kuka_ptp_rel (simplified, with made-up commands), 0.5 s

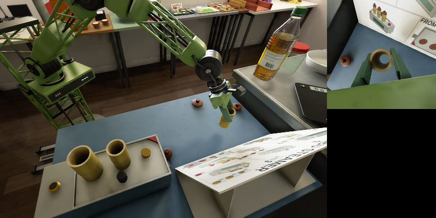R joints -10 51 71 -11 24 16, 1161 171 1032, 57 2 -82, 3 -100 0, 44. Torso joints 652. Base. Camera 1141 -322 1508, -37 58 -72, 85 53 -1

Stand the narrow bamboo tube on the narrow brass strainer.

PTP_REL {A1 4.08, A2 -6.52, A3 10.60, A4 -10.54, A5 -2.50, A6 15.08}
GRIP(34.5)
